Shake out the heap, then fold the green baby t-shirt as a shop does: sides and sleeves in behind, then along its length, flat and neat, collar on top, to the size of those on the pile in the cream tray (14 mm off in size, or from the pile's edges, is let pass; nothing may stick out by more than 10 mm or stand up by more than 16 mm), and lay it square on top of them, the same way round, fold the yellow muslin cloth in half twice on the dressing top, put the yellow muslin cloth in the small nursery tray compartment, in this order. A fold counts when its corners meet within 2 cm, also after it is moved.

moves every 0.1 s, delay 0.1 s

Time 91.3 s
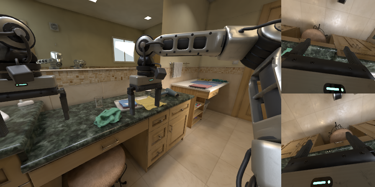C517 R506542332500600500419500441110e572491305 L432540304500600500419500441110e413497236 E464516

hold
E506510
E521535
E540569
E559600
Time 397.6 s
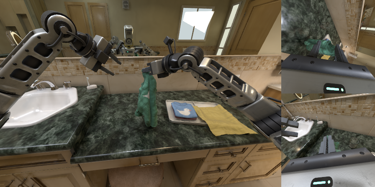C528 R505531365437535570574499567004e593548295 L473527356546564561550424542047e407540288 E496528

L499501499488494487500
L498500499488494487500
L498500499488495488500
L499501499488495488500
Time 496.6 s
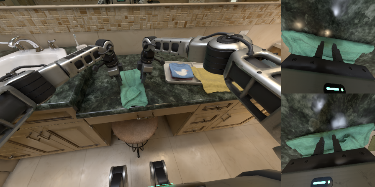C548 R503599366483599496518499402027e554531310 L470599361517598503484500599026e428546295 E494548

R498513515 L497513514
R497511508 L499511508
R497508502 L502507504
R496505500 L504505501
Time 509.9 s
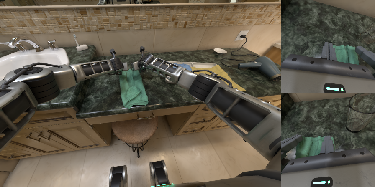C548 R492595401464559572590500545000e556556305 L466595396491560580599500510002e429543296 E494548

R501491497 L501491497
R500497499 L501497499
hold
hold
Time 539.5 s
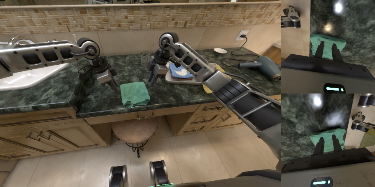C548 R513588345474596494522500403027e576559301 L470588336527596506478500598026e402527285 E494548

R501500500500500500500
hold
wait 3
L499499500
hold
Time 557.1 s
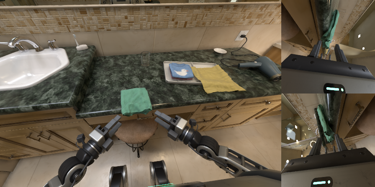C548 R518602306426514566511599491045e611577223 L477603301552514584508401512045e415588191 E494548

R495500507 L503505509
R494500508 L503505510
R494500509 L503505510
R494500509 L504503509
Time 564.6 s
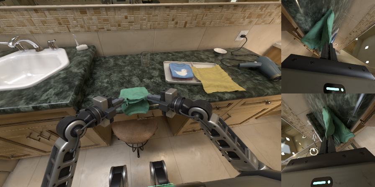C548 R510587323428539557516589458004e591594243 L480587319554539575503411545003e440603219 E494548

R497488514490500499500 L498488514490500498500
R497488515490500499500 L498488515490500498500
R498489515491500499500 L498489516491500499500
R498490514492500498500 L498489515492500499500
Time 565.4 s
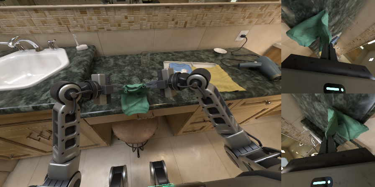C548 R508578334429554546519576438004e585590265 L479578330555554564500424564003e441600246 E494548

R500499500500500500500
hold
R500500500
hold
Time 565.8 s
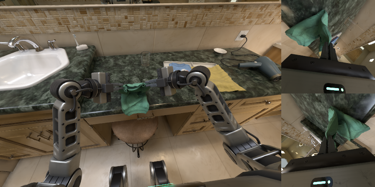C548 R508578335429554545519576438004e585590265 L479578330555554564500424565003e441600246 E494548

hold
R499500504499500500500 L499500505499500500500
R498501509498500500500 L497500510498500499500
R497501514497500499500 L496501514497500499500
R497501516496500499500 L495501515496500500500
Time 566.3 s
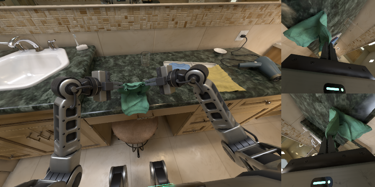C548 R507578338429555544519575436004e584589269 L478578334555555562499425567003e441599249 E494548

R498501518496500499500 L495501516496500500500
R498501518496500500500 L495501517496500499500
R497501516497500500500 L495501516497500499500
R497501514497500499500 L496500514497500500500
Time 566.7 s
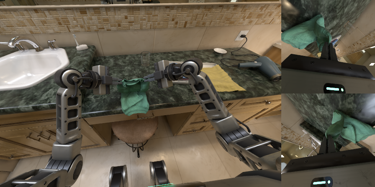C548 R506579345430558541520571432004e580587275 L476579341556558559499429571003e440596256 E494548

R498501511 L497501510
R499501507499501500500 L498502507
R500502501 L499502501
R500504495501500500500 L500503495502500500500
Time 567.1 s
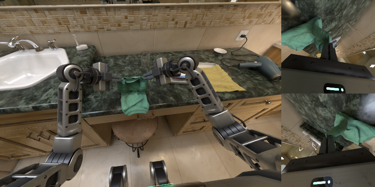C548 R505579348430559540519569431004e579586277 L475579344556559558499430572003e440595258 E494548

R501506490504500500500 L501506490504500500500
R501507487505500501500 L501507486505500501500
R502508486506500501500 L501507484505500501500
R502508486506500501500 L501507484506500501500
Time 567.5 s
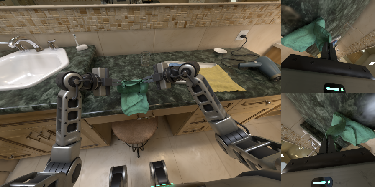C548 R506582343430556544519574436004e581589270 L475582339555556562500426567003e439598250 E494548

R502507487505500501500 L502507487505500501500
R501506489504500501500 L501506490504500500500
L501504494
L500501498501500500500
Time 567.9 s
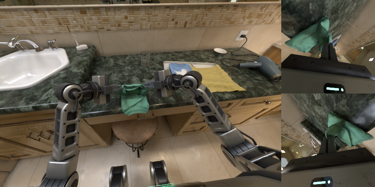C548 R506585339429552547518578440004e584592264 L476584334555552565500422562003e439601242 E494548

R500500500
hold
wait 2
R499497505498500499500 L499498505497500500500
R498495510495500499500 L499496510495500499500
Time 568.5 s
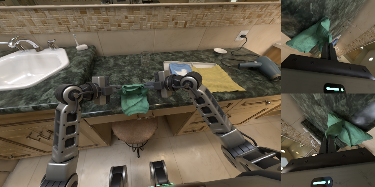C548 R506585339429553547518578440004e583591265 L476584334555552565500422563003e439600244 E494548

R498493513493499499500 L498494514493500499500
R498492515492500499500 L498493515492500499500
R497491517491500499500 L497492517491500499500
R497492518491500499500 L497493518491500499500
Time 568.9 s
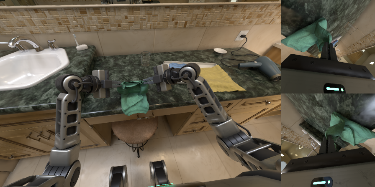C548 R505581345430558541519571432004e580587275 L475581340556558559499429570003e439596255 E494548

R498494518491500498500 L497495518491500499500
R498496518491500498500 L498497518491500498500
R497499518491501499500 L497500518491500498500
R497503519491501499500 L497502519491499499500
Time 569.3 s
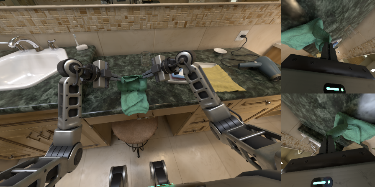C548 R504579353431565532521561423004e575581285 L474580348557564551498439579003e439590266 E494548

R497505521491500498500 L497504520491500499500
R497506522490500498500 L497506521490500499500e492482521
R497508522490500499500 L496507521490500499500e491481520
R497508522491500499500 L496507520491499499500
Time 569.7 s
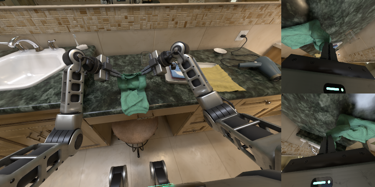C548 R503581362433570523522549415004e569574293 L472582357558570541497451587003e437582276 E494548

R497508521492501498500 L497507519492499498500
R497507519492501498500 L498507517492500499500
R498506516493500499500 L498506515493500499500
R499505512495500499500 L498504512495500500500
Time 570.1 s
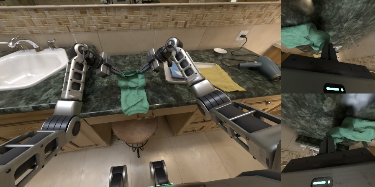C548 R501584371434574514523537410004e562566300 L471585365560574532496463593003e437574283 E494548

R499503506 L499502507497500500500
hold
R500500500499500500500
hold
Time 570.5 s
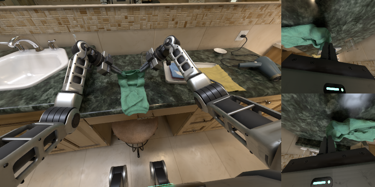C548 R501586373434575512523534409004e561564301 L471585367560575529496466594003e437572285 E494548

hold
hold
hold
hold
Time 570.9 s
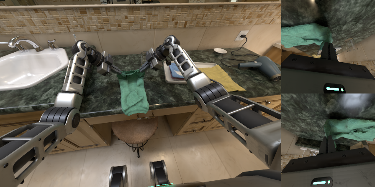C548 R501586373434575511523534409004e561564301 L471586367560575529496466594003e437572285 E494548

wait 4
R501498494503500500500 L500498494502500500500
R502495488505500501500 L501496488505500500500
R503493483507500501500 L502494483507500501500
R503493481507500501500 L503493481508500501500
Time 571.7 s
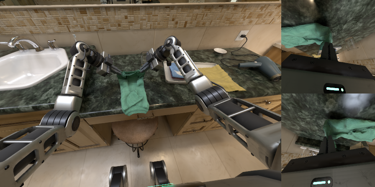C548 R502584370434573515523539411004e565569298 L471584364560573533496461592003e436577280 E494548

R503495480508500502500 L503494480508500501500
R503496480508500502500 L503496480508500501500
R503498480509500501500 L503498481508500501500
R503499481509500501500 L503500482509500501500e502517479
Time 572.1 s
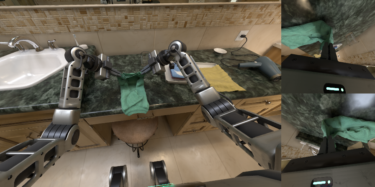C548 R503582361433570524521550416004e572577290 L472582356558570542496450587003e435585272 E494548

R503500481509499502500 L503501482509501501500e503517478
R503501482509499502500 L503501482509501502500
R502502482509500501500 L503501482509500502500
R502502482509500501500e509515477 L503502482510500501500
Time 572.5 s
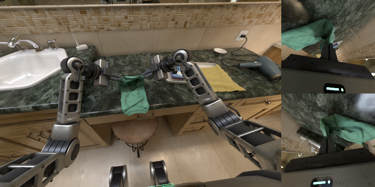C548 R504582353431564533521561424004e578583281 L474582348557565551498439579003e436592262 E494548

R503504482510500502500 L502505482510500501500
R503506482511500502500 L503506482511500502500
R502508482511500502500 L503508482512500502500
R503509482512499502500 L503509482512500501500
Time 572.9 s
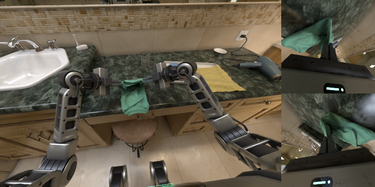C548 R505584345430557543519573434004e582590270 L475584340555557561499427569003e435598248 E494548

R503510483511499501500 L502510483511500501500
R502511483510500501500 L502510483510500502500
R502511484509500501500 L502511484509500502500
R502511485508500502500 L503512485508500501500
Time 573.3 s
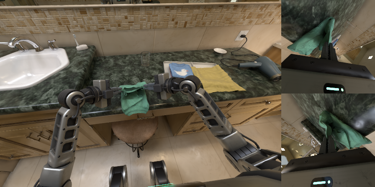C548 R506589337428548550518582446004e586593257 L476589332554548569501417556003e435602233 E494548

R502512486507500502500 L503512486507500501500
R502512487507500501500 L502512487506500501500
R502510489506500501500 L501510489506500501500
R501508491505500500500 L501508491505500500500
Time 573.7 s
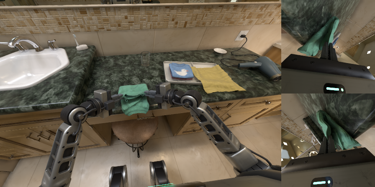C548 R507593332428541555516588455004e589595246 L477594327553542574503412548003e435602221 E494548

R501505495 L501504495
hold
R500500500 L500500500
hold
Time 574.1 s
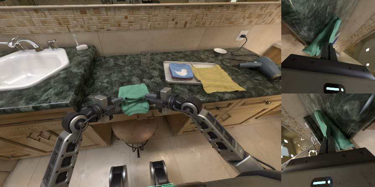C548 R508595330428540556516589458004e589595244 L477595325553539575502411545003e435602218 E494548

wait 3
R500500499501500501500 L500500499501500501500
R500500497502500501500 L500500497502500501500
R500500495502500500500 L501500495503500500500
R500500494503500500500 L501500494503500500500
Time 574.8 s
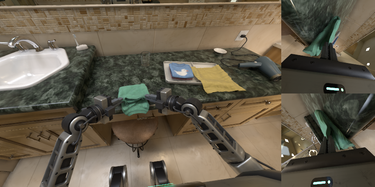C548 R508595329427538557516590460004e589595242 L477595324553538576503410543003e435602216 E494548

R499500494503500501500 L501500494503500500500
R500500495503500501500 L500500495
R500500495502500500500 L500500496502500500500
R500500496502500500500 L500500496502500501500
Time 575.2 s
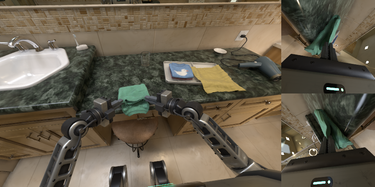C548 R507595326427535559515592463004e590595239 L477595321553535577503408540003e435601213 E494548

hold
hold
hold
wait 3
R500492505496500499500 L500493505497501499500
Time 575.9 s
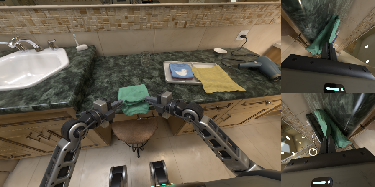C548 R507595326427535559515592464004e590595238 L477595321553535577504408539003e435601212 E494548

R499484510492500499500 L499484510492501498500
R498479514488500499500e494499537 L498478514488500498500
R498477516487500498500 L498476516487500498500
R498478519487500498500 L498478518487500499500
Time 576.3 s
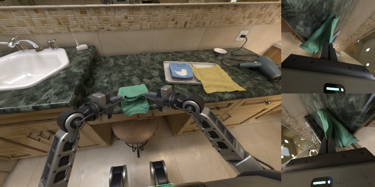C548 R507588330428543554516586452004e587594252 L477588325554543572502414550003e436602228 E494548

R498481520487500498500 L498481520487500499500
R498486522488501497500 L497486523487499499500
R497489525489502497500 L496489525488498499500
R496491528490502497500 L496491527490498500500
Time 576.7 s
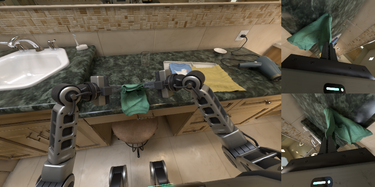C548 R506581339430555545519576437004e582590270 L476581334554555563500425566003e437598249 E494548

R495493529491502497500 L496493529490498501500
R495495530492503496500 L495495531491497501500
R495497531492504496500 L495497531492496501500
R495501532493504496500 L495501532493496502500
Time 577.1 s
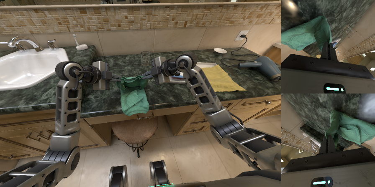C548 R504578352435564540520565427004e575582284 L474578347552564557498435576003e437591265 E494548

R496505533495504495500 L495505533493496503500
R496510533496504495500 L495510533494496504500e494480523
R496512532496505495500 L495512532495495504500e492480521
R496514530497505494500 L494514531496495504500e493481518
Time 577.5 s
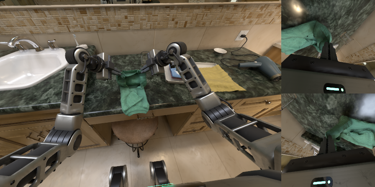C548 R502581366441572538520558421004e567575293 L472581361545572553496443582003e436582275 E494548

R497515527498504494500 L495515528497496504500e493482516
R498517524499504495500 L495517525498496505500e495486513
R498518522501504496500 L496519522499496505500e495488510
R498520520502504496500 L497521520501496504500e496491507
